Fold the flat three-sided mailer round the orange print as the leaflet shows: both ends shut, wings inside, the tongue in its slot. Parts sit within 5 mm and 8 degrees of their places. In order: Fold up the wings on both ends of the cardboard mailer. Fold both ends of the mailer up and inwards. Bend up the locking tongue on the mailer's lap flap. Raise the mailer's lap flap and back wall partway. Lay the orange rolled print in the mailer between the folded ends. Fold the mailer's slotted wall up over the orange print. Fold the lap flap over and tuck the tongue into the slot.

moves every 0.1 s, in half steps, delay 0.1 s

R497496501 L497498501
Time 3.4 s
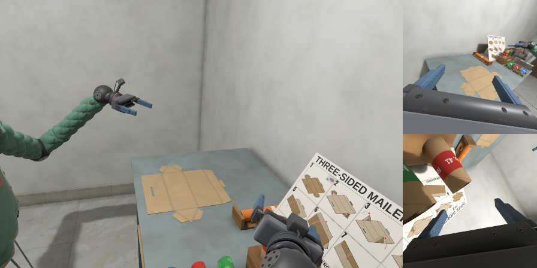C521 R549590377527517595413462532110e442629255 L441587546591517462461502408110e296658581

hold
R496488498e501494503 L496490500e506492501
R496480500e501486503 L496482500e506484501
R496472500e501478503 L497474501e506476501
R497468501e503472503 L497470501e506470501
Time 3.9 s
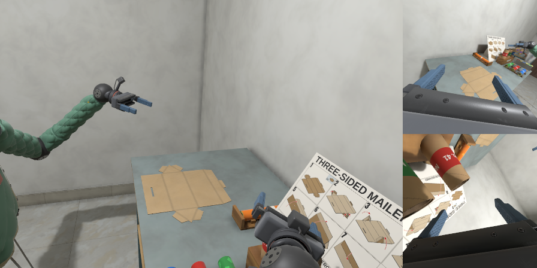C521 R549587376527517595413462532110e442627254 L441584546591517462461502408110e296655581

R497460501e503462503 L497460501e506462501
R497452501e504458502 L497454503e506456502
R497446501e504454502 L497448503e508452506
R497442501e506452501 L497444501e510450507
R497448501e504454502 L497450501e509452504
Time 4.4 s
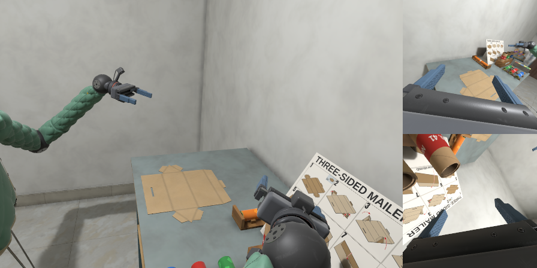C521 R549576377527517595413462532110e443618254 L441573546591517462461502408110e296647581

R497450501e502458501 L497454501e508454501
R496454500e501460503 L497456501e506458501
R496452500e501460503 L496454500e506456501
R497454501e501458503 L495454502e506454501
R497452501e503458503 L497454503e506454502
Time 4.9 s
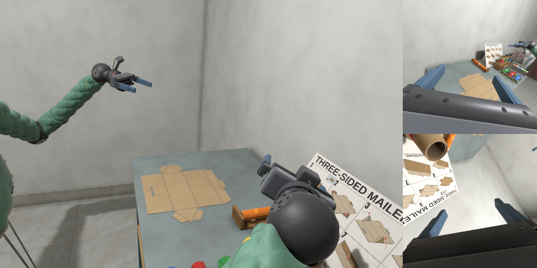C521 R549564377527517595413462532110e443606254 L441562546591518462461502408110e297635582

R497454501e501460503 L497456501e506456501
R496452500e501458503 L497454501e506454501
R496450500e501454503 L496450500e508452501
R496452500e501458503 L496454500e506454501
R497450501e503458503 L497454501e508454501
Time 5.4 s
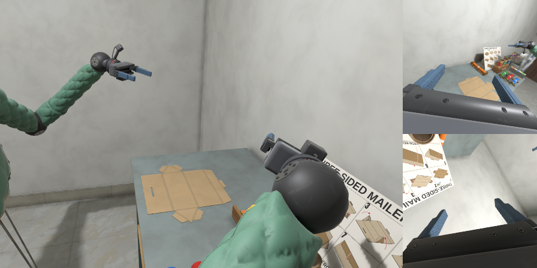C521 R549553377527517595413462532110e443594254 L441550546591518462461502408110e296623581

R497450501e503456503 L497452501e507454503
R497452503e502456501 L497452501e507454503
R496452500e502456501 L496452500e507454503
R496454500e501462503 L495456502e508458501
R496454500e503462503 L497456503e506458501
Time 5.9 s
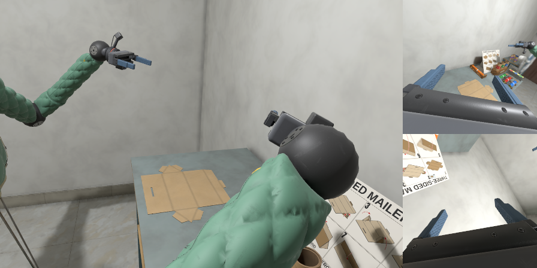C521 R549541377527517595413462532110e443582254 L441538546591517462461502408110e296611582

R497452503e503460503 L497456501e506456501
R497452501e503458503 L497456501e508454501
R497452501e502458501 L496454500e508454501
R496452500e502456501 L495452502e508454501
R496454500e501460503 L495456502e508456501
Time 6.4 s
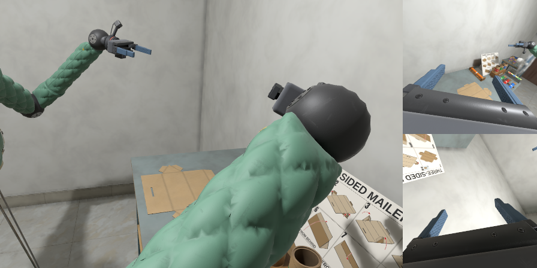C521 R549528377527517595413462532110e443568254 L441525546591518462461502408110e296597582

R496452500e503460503 L497456501e508456501
R497452501e503460503 L497454501e508456501
R497454501e501458503 L497454501e508454501
R496452500e501456503 L495452502e508454501
R496452500e502456501 L495454502e508454501
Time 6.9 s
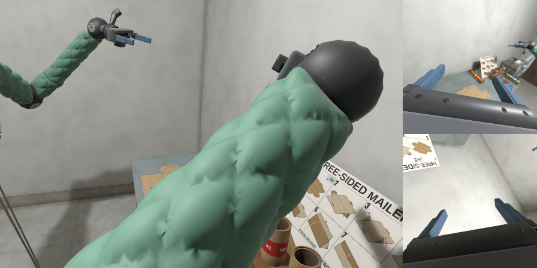C521 R549518377527517595413462532110e443559254 L442515546591517462461502408110e296588581

R495452502e503458503 L496454500e508456501
R495456502e503462503 L497458501e506456501
R496460500e500464504 L497462501e505458498
R497466501e500468504 L495470502e503466497
R497474501e501478503 L495476502e505476498
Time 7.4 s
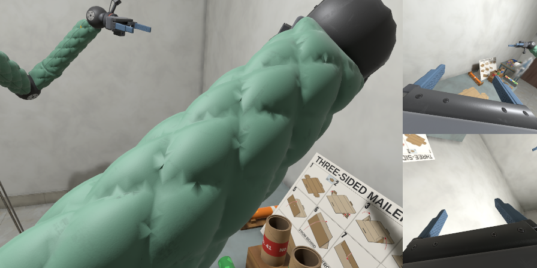C521 R549507377527517595413462532110e442546254 L441504546591517462461502408110e295575581

R496484500 L497486501e508486501
R496490500 L497492501
hold
hold
hold
B499503500
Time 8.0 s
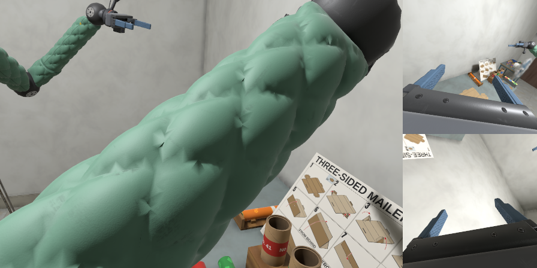C521 R549505377527517595413462532110e442545254 L442502546591518462461502408110e295573581

B494510498
B487520497
B481532495
B477543492
B474553487
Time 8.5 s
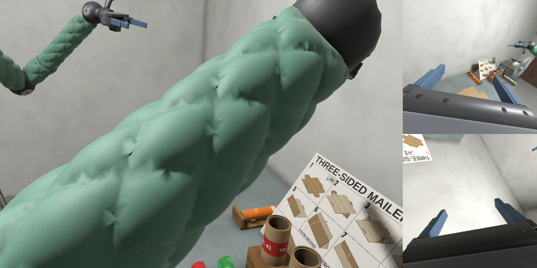C521 R543506377527517595413461532110e435543257 L435501546591518462461502408110e286574583

B470556487
B466556490
B464556491
B463555492
B465550493
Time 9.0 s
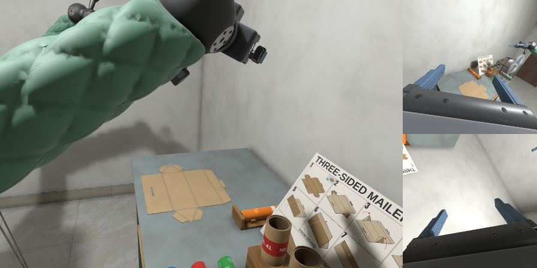C521 R511503391531518593414463536110e403539270 L411502565589516458457501410110e263575601

B470545492
B476535495
B481527497
B488516498
L501508504
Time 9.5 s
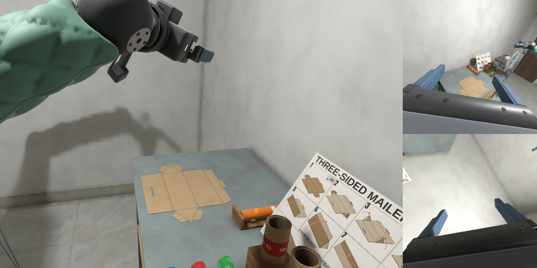C521 R489505396533517593415462537110e376539281 L393501573588517456455502411110e244575615

hold
hold
hold
L484502509
Le561492513
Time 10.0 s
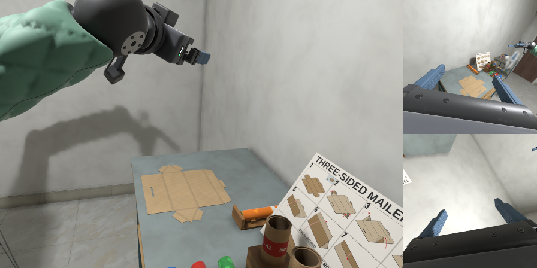C521 R490506396533517593416462537110e374540281 L394502572588518456455502411110e243575616

hold
hold
L504508501
hold
R494502500500500500500 L497504503
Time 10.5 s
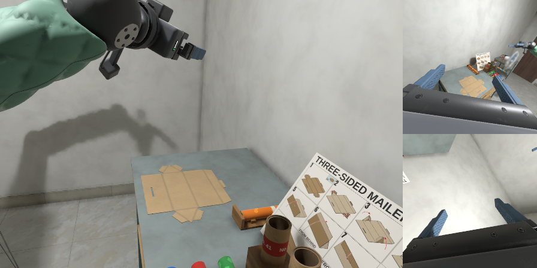C521 R488505397533517593415462537110e374539281 L392502574588517456455502411110e243576616

R491512507496496499500 L503514499502504501500
R495528520491492497500 L516534491507508505500
R504548531485488495500 L539558480511512510500
R509568539479484493500 L556576473514516514500
R511578542477480492500 L565582468516518514500
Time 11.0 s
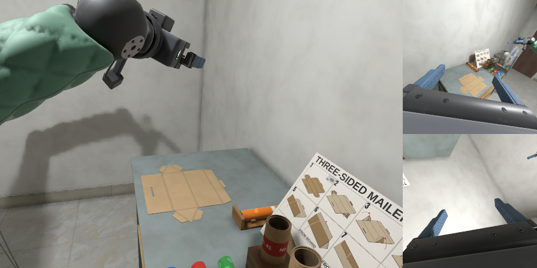C521 R487511399529522593413466535110e376540282 L397507571585522453451504413110e246575617

R508580543476478491500 L563584465516518514500
R506580543476480491500 L561582465516518514500
R505578544476480491500 L559582466518518515500
R504578542475480493500 L561582466518518515500
R506580543475480493500 L560584468515518516500
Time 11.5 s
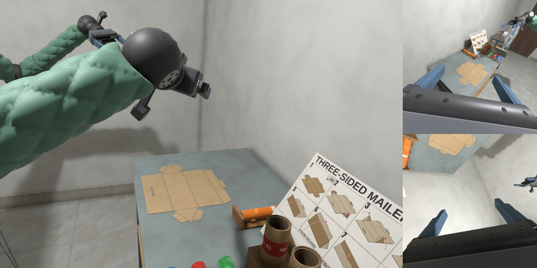C521 R490534411513540591405480522110e387545292 L416529560572542445436510424110e267574618

R507582541475480493500 L562586469515518516500
R507582539476480491500 L562586469516518514500
R507580534477482492500 L560584468516518514500
R504580536477482492497 L558584470516516514500
R505582534479482495500 L557586471516516514500
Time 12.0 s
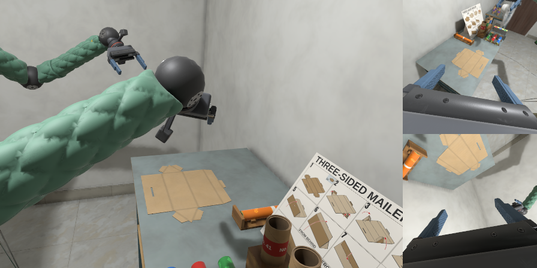C521 R492553419502556583401489510110e395551301 L431548552557557441424511436110e284575615

R505580534479484495500 L554586473516516514500e633508449
R506582532479484493500 L554588473515516512500
R506582532479484493500 L554590473515516512497
R504582529481484493500 L549590475515514512500
R505582527481486493500 L549590477513514511500
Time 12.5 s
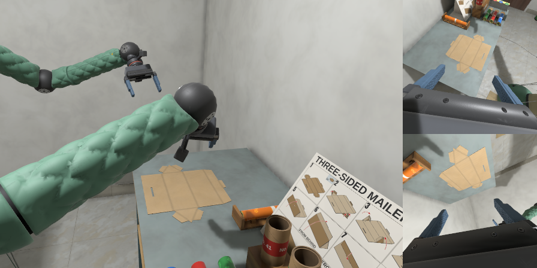C521 R495576428493572569400496494107e403559314 L448573543540572444413509451109e307577606

R505582527483486494500 L549592477513514511500
R506582525483486494500 L549592477513514511500
R505584527481484493500 L549592475515514512500
R505584527481484493500 L551594476515514512500
R505576527483486494500 L546584478513512511500e612494419
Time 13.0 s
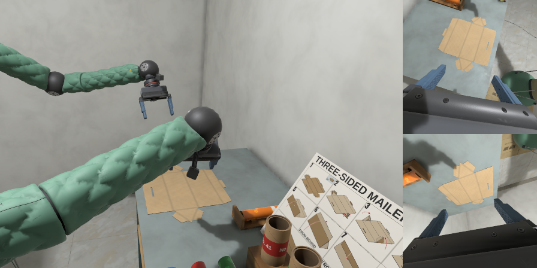C521 R497598434488582556402499481107e408564325 L462596537524582449407505464107e324576597

R502572524485488495500e509528541 L541580481512512508500
R502556518487492495500 L531564484510510508500
R501542515491494497500 L523546489507506505500
R501522509494496498500 L513526494503502503500
R498510506 L503514499502502501500
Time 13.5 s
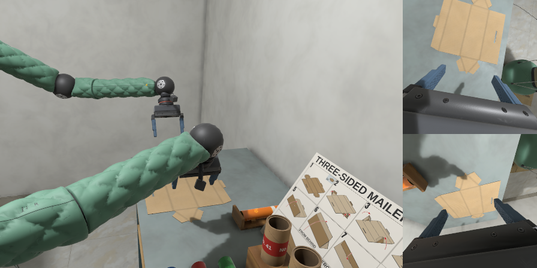C521 R498613438487588547404500473107e410568332 L471612532514588454404500472107e335576588

R497502503
hold
L499502502
hold
hold
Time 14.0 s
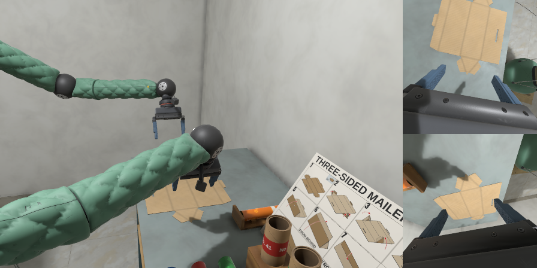C521 R498614439487588546404500472107e410568332 L471613532513588455404500473107e336576588

hold
hold
R494498504 L494502504
hold
R496500505
hold
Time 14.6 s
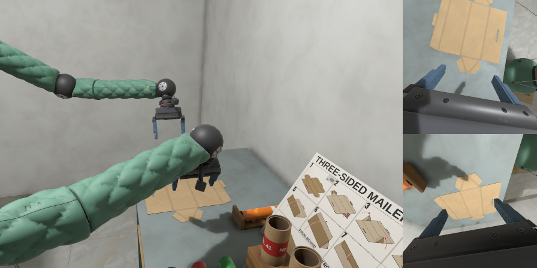C521 R498614439487588546404500472107e410568332 L471614532513588455404500473107e336576588

hold
R498510499492500497487 L497512503508500503487
R499520497482500496466 L496524505515498505466
R502530494475500493500 L497534509523498506500
R503538492469500491470 L496542511529500508460
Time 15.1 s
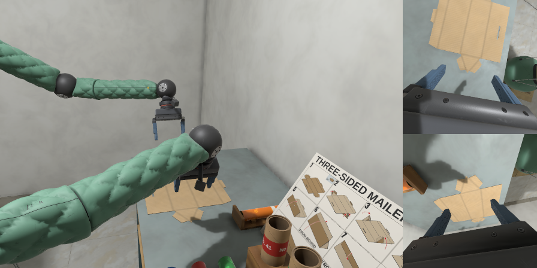C521 R498616438488590541404500472082e411568333 L471616533512591460404500472106e337575588

R503542491467498490500 L496544511533500510468
R504542489465498490479 L496546511533500509465
R504542489467500491500 L497544514533500509500
R504544489465500490479 L495546515533500510479
R501546490467500491500 L495546513533500509500
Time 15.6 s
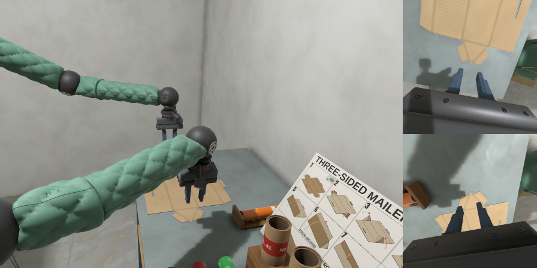C521 R500626435496599514404500472032e415566339 L471627535504599486404500472030e343571586

R501548492467500491489 L496552511533500509490
R501556492469500491500 L497558508529500508500
R501558496475500493500 L497560508523500506500e564504416
R499552502483500494500 L497554503516500503500
R497542501491500497500 L496546501509500503500
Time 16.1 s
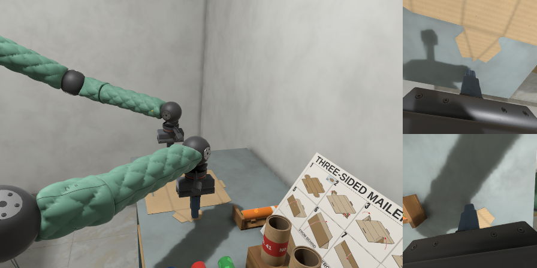C521 R501640433503599488404500472000e418568347 L470640538496599512404500472000e350569579

R495528502 L497528501
R495518502 L496520501
R497508501 L497510503
L497508501
hold
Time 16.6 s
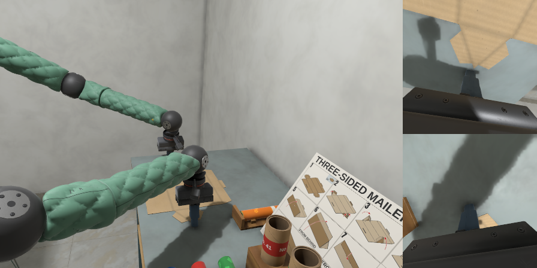C521 R501647433505599484404500472000e418570349 L470647538495598517404500472000e351571576

hold
R495504513 L501506490
R493502521498500499500 L503506480
R493500521 L504504478500500500500
R493496513496500499500 L500500487502500501500
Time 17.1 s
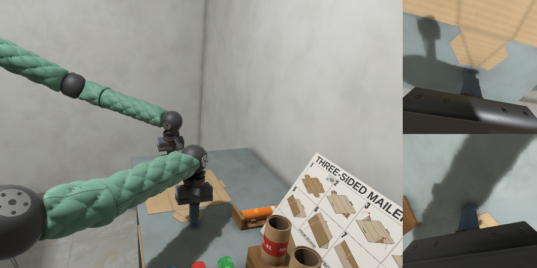C521 R500647434505598483404500472000e418570351 L471647536495598517404500472000e352571574

R495488509494500498500 L500492489504500499500
R495480509492498497500 L499482491508500501500
R494472511484498497500e505500515 L500474489516500503500
R492472512479500495500 L500472489521500505500
R492474516475500493500 L500474487525500507500
